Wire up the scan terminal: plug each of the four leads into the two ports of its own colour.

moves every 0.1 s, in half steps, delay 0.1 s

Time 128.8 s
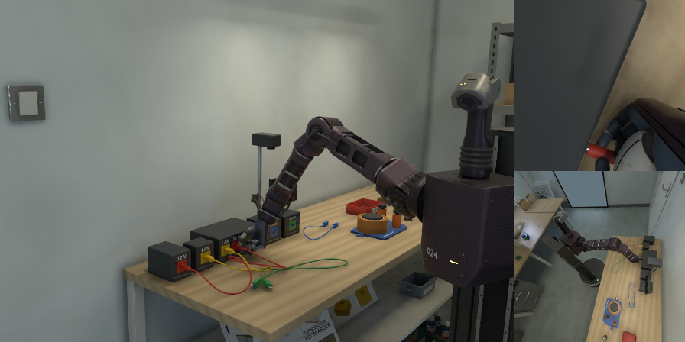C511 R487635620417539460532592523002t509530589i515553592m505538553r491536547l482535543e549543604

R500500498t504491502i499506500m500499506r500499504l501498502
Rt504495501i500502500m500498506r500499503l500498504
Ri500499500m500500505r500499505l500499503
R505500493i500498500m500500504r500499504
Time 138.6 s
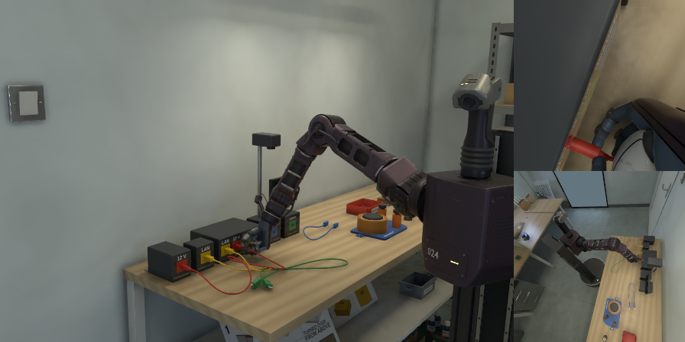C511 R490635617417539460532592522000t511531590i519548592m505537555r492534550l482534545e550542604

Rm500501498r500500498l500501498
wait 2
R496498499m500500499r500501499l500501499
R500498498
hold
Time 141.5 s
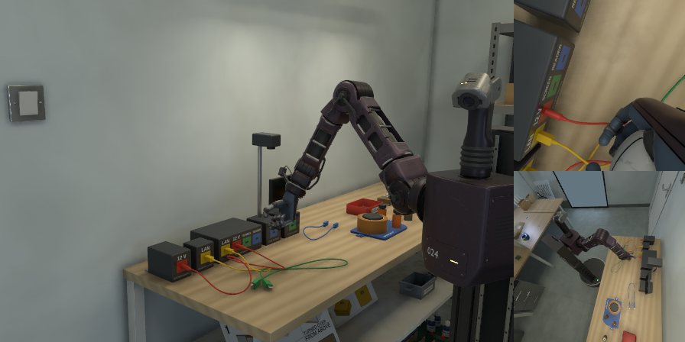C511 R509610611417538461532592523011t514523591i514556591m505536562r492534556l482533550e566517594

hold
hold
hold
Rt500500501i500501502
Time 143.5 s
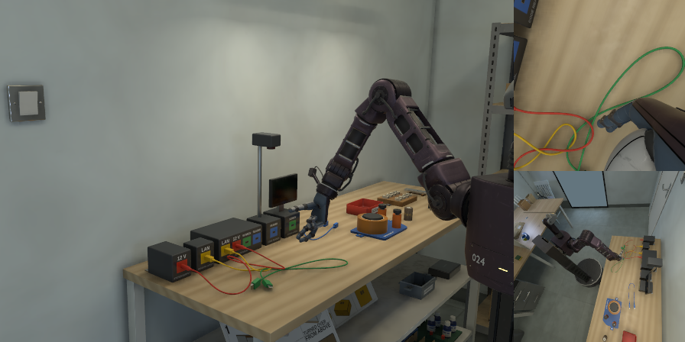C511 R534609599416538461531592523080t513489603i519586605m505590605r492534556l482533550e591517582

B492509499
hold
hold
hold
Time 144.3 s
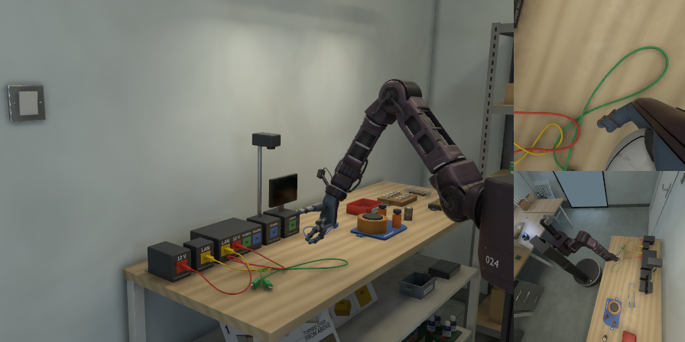C511 R536610599417539461532592523080t513489603i519586605m505590605r492534556l482533550e593517581

R493502495508490503500t500511501i500495500m500493500
R488504488515478506500t500517501i500490500m500488500
R478508483527464510500m500488500
R471512478533456513500t499512500i501496498m500488500
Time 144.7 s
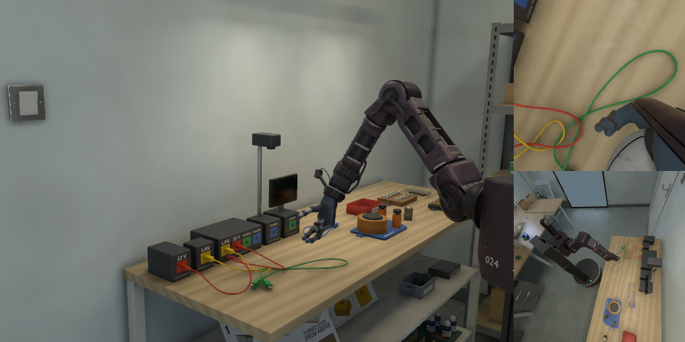C511 R534611597421540453524590535060t513504604i519576606m505579605r492534556l482533550e594518583

R467512477536450515500t500514500i501493499m500488500
R465510475538450515500t500514500i500489500m500488500
R465508473540450514500t500511500i500488500m500488500
R463508473540450514500t500503500i500488500m500489500
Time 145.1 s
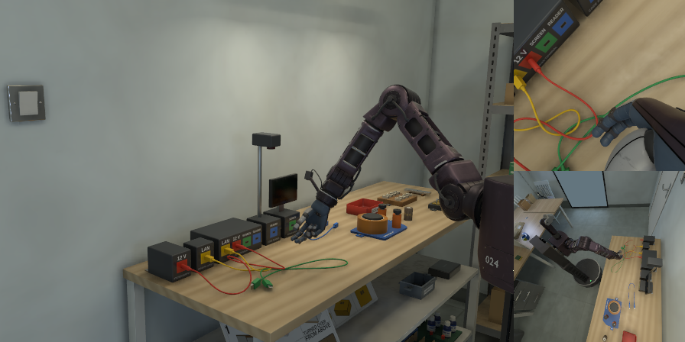C511 R527613592435546440499579562032t513519604i520565606m505564605r492534556l482533550e596522589

R463508473542450514500t500502500i500495500m500495500
R463506473542452514500t500499500i500497500
R466508471542454514500t500505499i500498499m500498499r500500499
R466510471543454512500t500499500i500499500m500499500r499500500
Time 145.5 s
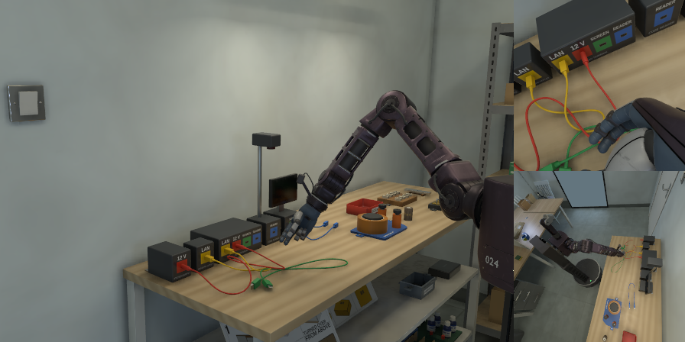C511 R521616586452560436468556576024t513521604i520558605m505558605r492534555l482533550e594527592

R466512471543456512500t500505499i500497499m500497499r500500499e482528514
R466514471545456510500t501511497i499494499m500495498r500500498l500500498e482532516
R466518469547456511500t500502500i500499500m500499500r501500500l501500500
R468522469549456509500t500505499i500498500m500498500r500500499l501500499e478540515
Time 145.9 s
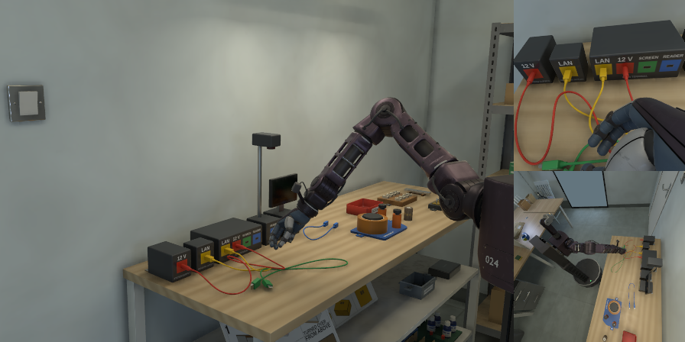C511 R514619581466575444441529575013t513529603i519554604m505554604r492534554l482533549e590533595

R470526472549458509500t499493502i500503501m500503502r500500501l500500501e476544513
R472528472548460507500m500502501e472544510
R473530474538470505500
R477526479526480504500r500500501
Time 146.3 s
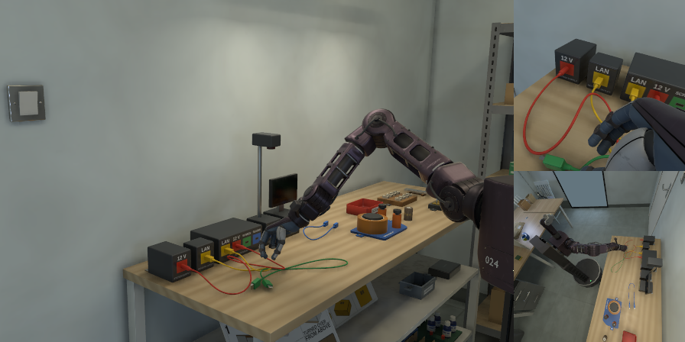C511 R508625576474589462422504562021t512522605i519557605m505556605r492534555l482533550e585541596

R488518486
hold
hold
R502498498500500500500
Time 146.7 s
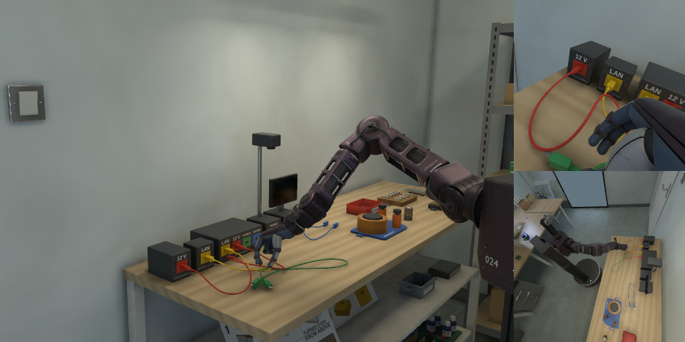C511 R507628575475591466419500559022t512522605i519557605m505557605r492534556l482533550e582543596

hold
hold
R486514484
R472532470
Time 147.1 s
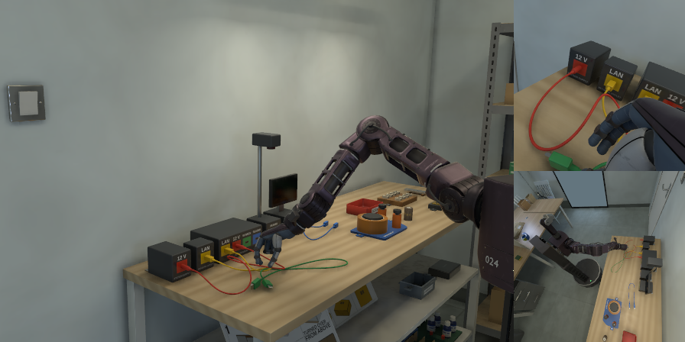C511 R506628574475591466419500559022t512522605i519557605m505557605r492534556l482533550e581544596

R472544468
R481544477
R491540489
R498534498
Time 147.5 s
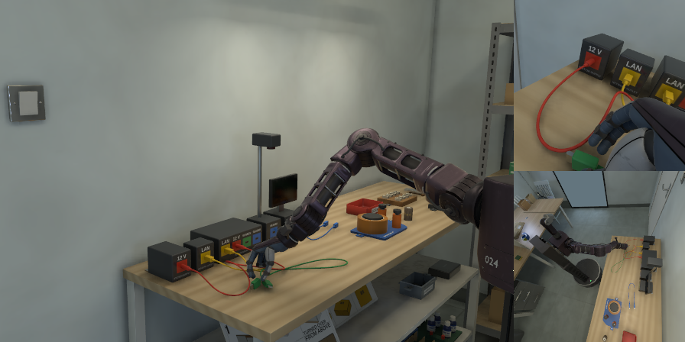C511 R501637569476591466419500559022t512522605i519557605m505557605r492534556l482533550e576554596

R502520498
hold
hold
hold
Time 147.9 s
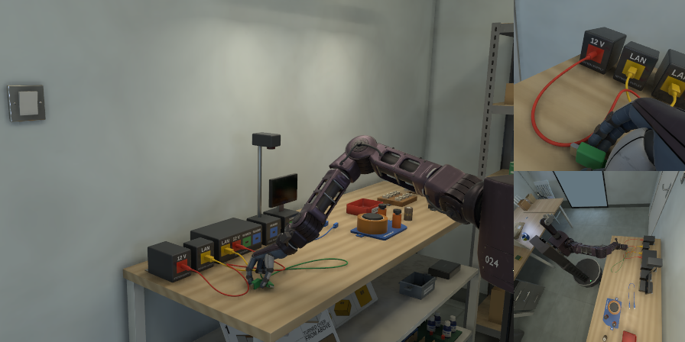C511 R502640569475591466419500559022t512522605i519557605m505557605r492534556l482533550e576557597

hold
Rt500506500i500495500m500495500
hold
Rt500506500i500494500m500495500
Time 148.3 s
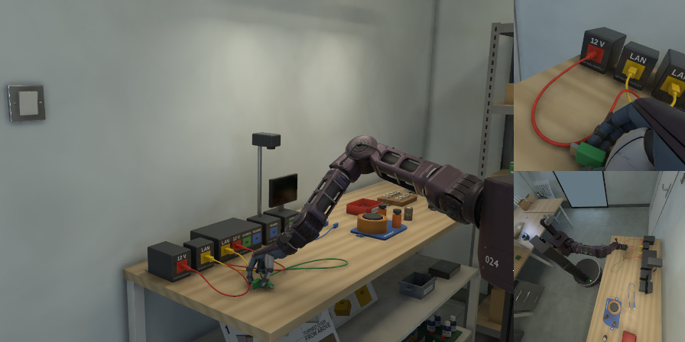C511 R502640569475591466419500559015t512526605i519553606m505553605r492534556l482533550e576557597

Rt500506500i500494500m500495500
Rt500505500i500494500m500495500
Rt500501500i500499500m500497500
Rt501509497i499495498m500496498r500500499
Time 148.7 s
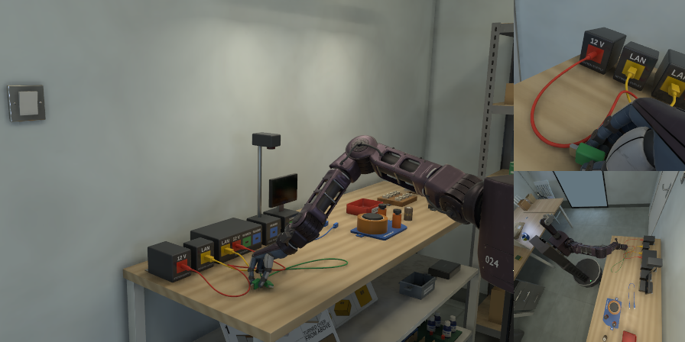C511 R502640569475591466419500559009t512528606i520550606m506550606r492534556l482533550e576557597

Rt501516495i499492497m499493497r500500498l500500498
R502494498t502520492i499490496m499491495r500500497l501500498
R511468495500504500500m499491496
R525442495500508500500t502516494i498492497m499492497r500500498l501500498
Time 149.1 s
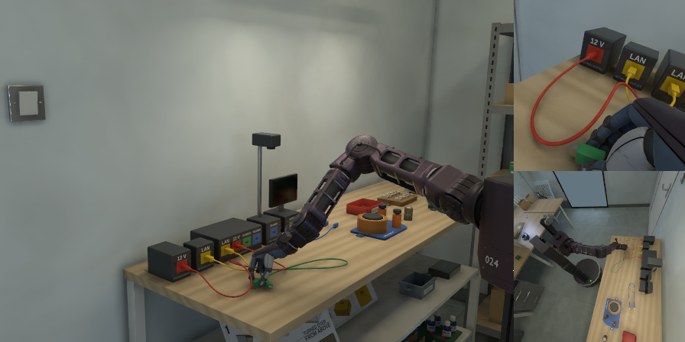C511 R502638569475591466420500560007t512529605i521548605m505549605r492534553l482533548e576555597

R546446504500520498500t502514496i498493498m500494498r500500498
R564468519501532496500t502515495m500493497r500500498l500500498
R573486528501540496500t502517494i498491497m500492496r500500498l500500498
R572492530500540498500t503519493i498490496m499491495r500500498
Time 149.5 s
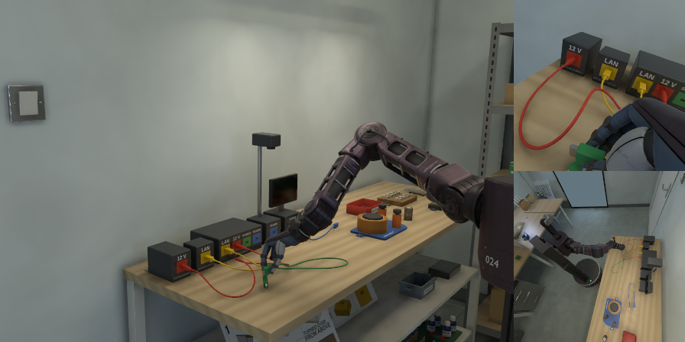C511 R513630572470591471432501574007t512529605i520549606m506549606r492533551l482533545e583547598

R571494530500540498500r500500498l500500498
R571494530500540500500r500501498l500501498e520474499
R569496538500540500500
R564496545498540498500
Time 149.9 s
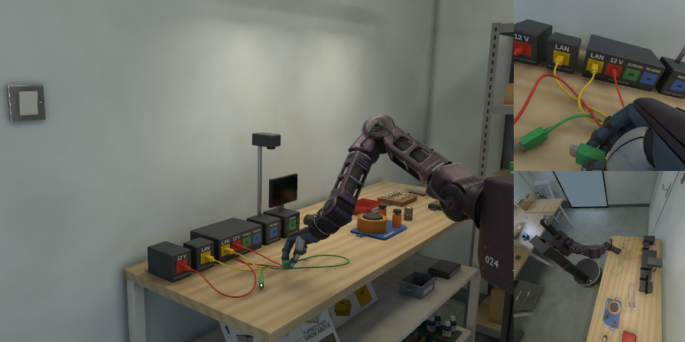C511 R527629580463591480455502589007t512529605i520548606m505549605r492534548l482534543e588542599

R561498555495540495500
R556500560493540493500r499501499l500501500
R553500566491540493500t502517494i499492497m499493497
R551500568493540493500t502518494i499491497m499492497
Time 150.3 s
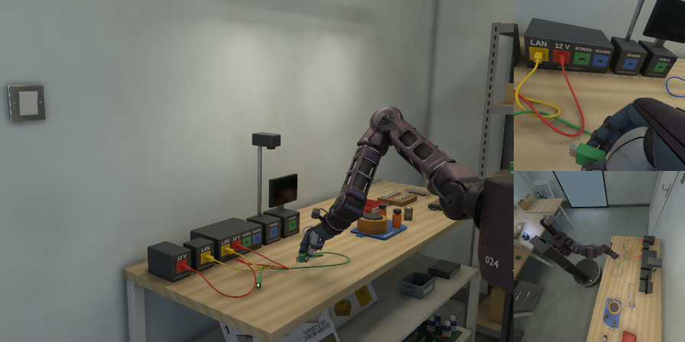C511 R538629592462591485481508598007t512529605i520548606m505549605r491535547l482535543e594536599

R551500568495540495500t503519493r500501499
R549500567495538495500t502514495i498493497m500494497e514478490
R549500567497540494500m500493497
R549500567499540494500r500501500
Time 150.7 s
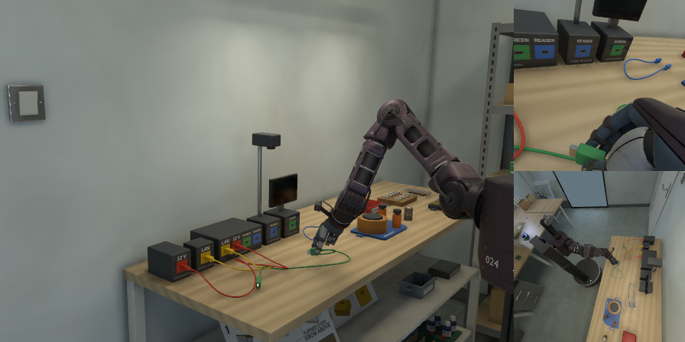C511 R548629606462592492508512599007t512529605i520549605m505549606r492536547l482535543e598531597

R549500565503540496500t502515495
R549500567505540497500t502514496i499493498
R549500565505540497500t502515495i499492498
R549500565506540499500
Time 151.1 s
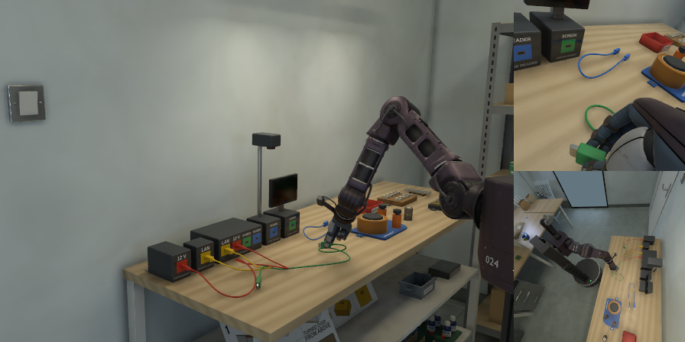C511 R557630620464593504535510593007t512529605i520549606m505549606r492536547l482535543e599530597

R549500565508540499500t502514495
R549502565510538499500
R549502565512538498500
R548504563512538500500
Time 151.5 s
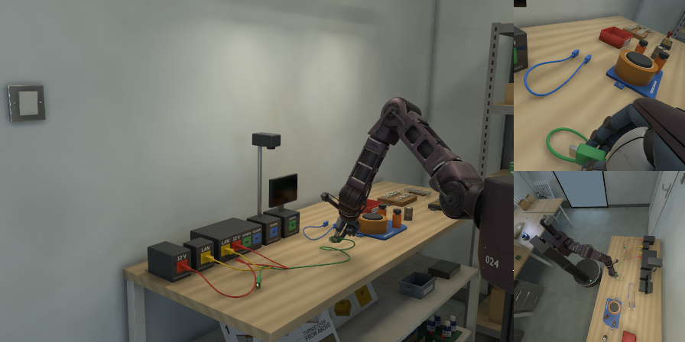C511 R567630635467592519559505581007t512529605i520548606m505549606r492536547l482535543e599531598

R544516559512532500500
R539532550510522499500
R533546537506512499500
R523548525
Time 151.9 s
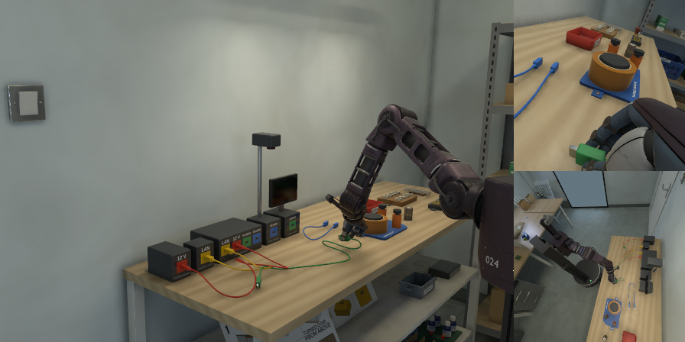C511 R575636646471591530572500570007t512529605i520548606m505549606r492536547l482535543e598537601

R512532512
hold
hold
hold
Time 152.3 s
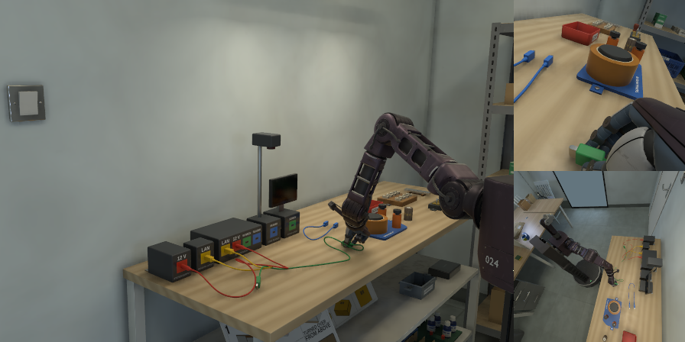C511 R577640648471591530572500569007t512529605i520548606m505549606r492536547l482535543e597541603

hold
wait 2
R498500498
hold
hold
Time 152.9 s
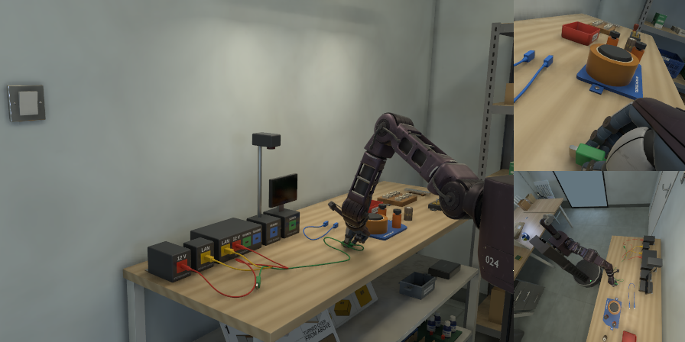C511 R577640648471591530572500570007t512529605i520548606m505549606r492536547l482535543e597541603

hold
Rt501513496i499494498m500495498
Rt501505498i499500499m500500499r500500502l501498502
Rt501496499i500506499m500506499r500497505l501498505
Rt500493500i500508500m500507500r500498507l501498506
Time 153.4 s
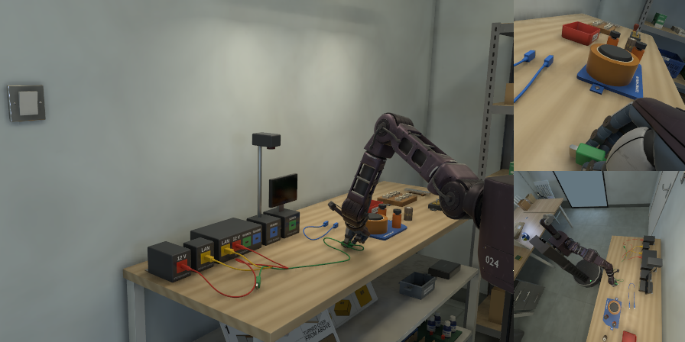C511 R577640648471591530572500570010t513528604i520551605m505551605r492535549l482533545e597541603

Rt500493500i500507500m500507500
Ri500503500m500503500r500500504l500500502
Rm500501500r500500502l500500501
hold
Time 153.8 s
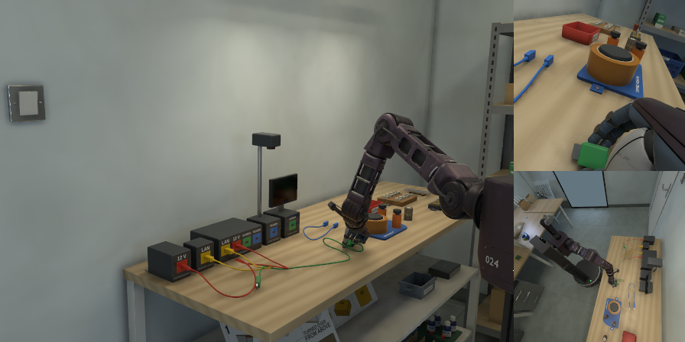C511 R577640648471591530572500570023t512522604i520557605m505557605r492534555l482533550e597541603

R500486498
R500466498
R503448490t500501500
R511438481
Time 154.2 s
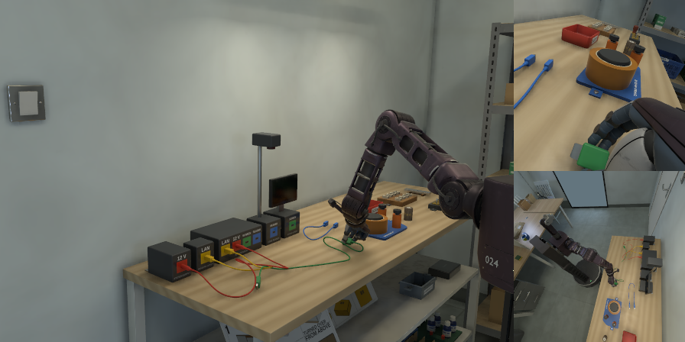C511 R577635647471591530572500570023t512521604i520557605m505557605r492534556l482533550e598536601

R520434471
R525434463
R523448467
R513472480
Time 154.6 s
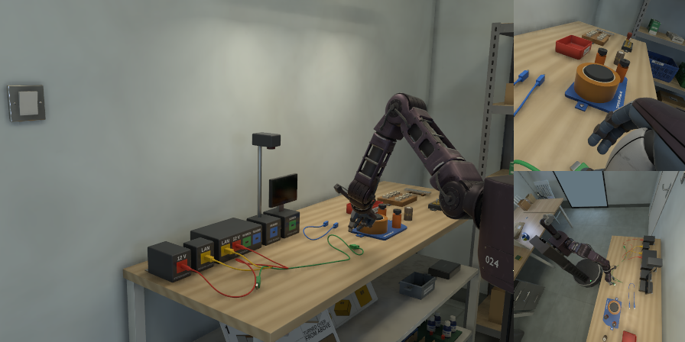C511 R581622641471591530572500570022t512522604i520557605m505557605r492534556l482533550e603524594

hold
R500500500
hold
hold
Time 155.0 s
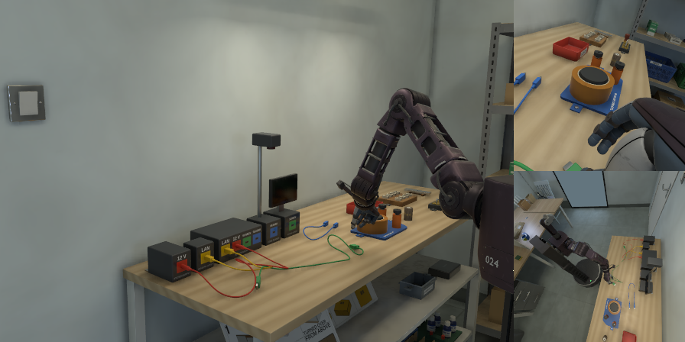C511 R582621641471591530572500570022t512522604i520557605m505557605r492534556l482533550e604523594

hold
B498496501
B494486505
B487473510
B481461514
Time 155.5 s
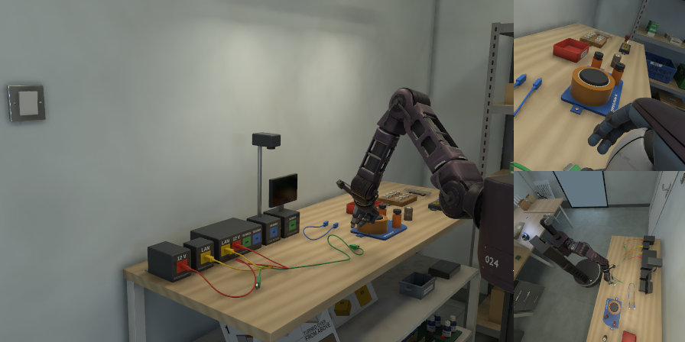C511 R581621643471591530571499570022t512522604i520557605m505557605r492534556l482533550e603524599

B477453517
B476451518
B478455516
B484465512
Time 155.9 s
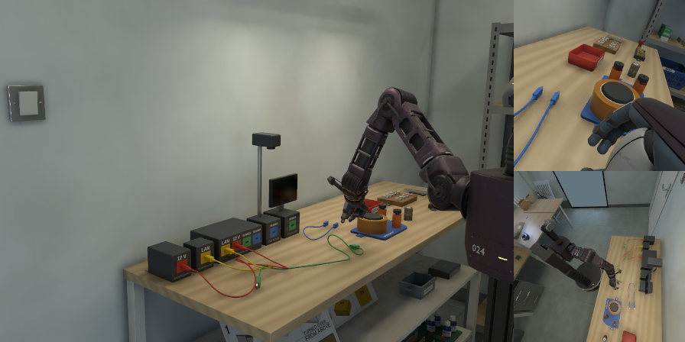C511 R575622662470591528568500574022t512522604i520557605m505557605r492534556l482533550e599524618

B490478508
hold
hold
hold
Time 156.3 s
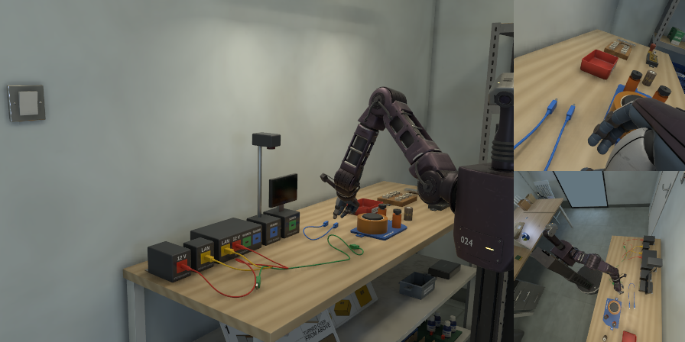C511 R572622669469591528566500575022t512522604i520557605m505557605r492534556l482533550e598523623

hold
hold
hold
hold
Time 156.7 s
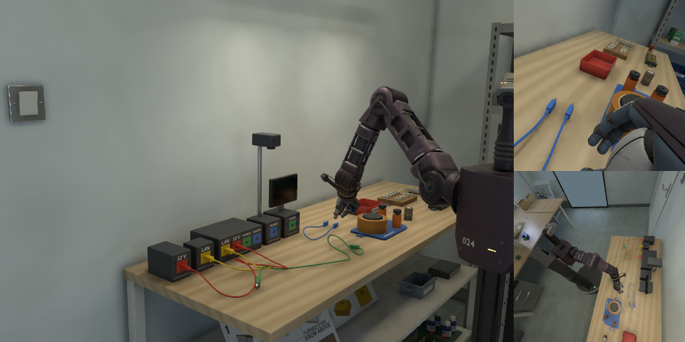C511 R572622668469591528566500575022t512522604i520557605m505557605r492534556l482533550e597523623

hold
R488494484492490497500
R472488468485480492500
R455482447476466486500
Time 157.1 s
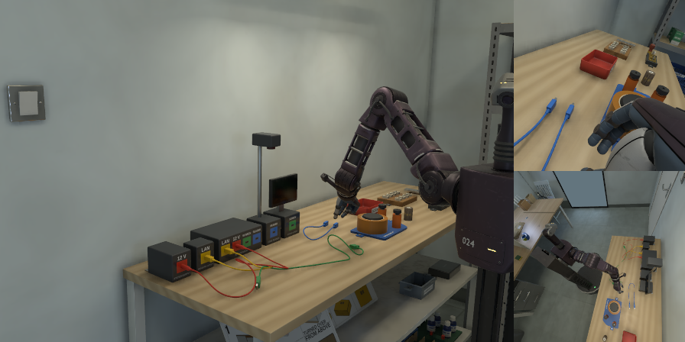C511 R570621666469592524563501577022t512522604i520557605m505557605r492534556l482533550e598522621

R443480433468456485500
R438482427465450487500
R436488426467446489500
R436494424469444492500
